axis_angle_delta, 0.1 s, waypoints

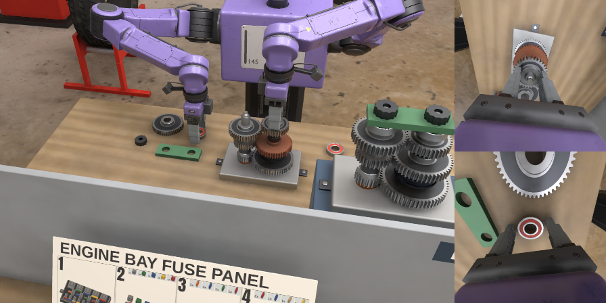R 366 -192 815, 0 0 -100, -100 2 0, 66. L 479 43 975, -1 0 -100, 100 -3 -1, 38. Base. Camera 1388 95 1662, -74 -14 -66, -18 98 -1

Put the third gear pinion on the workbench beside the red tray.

right position: -0.1 0.0 1.6; rotation: 0.70 0.51 0.50 0.3
left position: 0.0 0.1 3.9; rotation: 0.03 -0.97 0.25 0.6; gripper: 2.8
base: 0.0 0.0 0.0
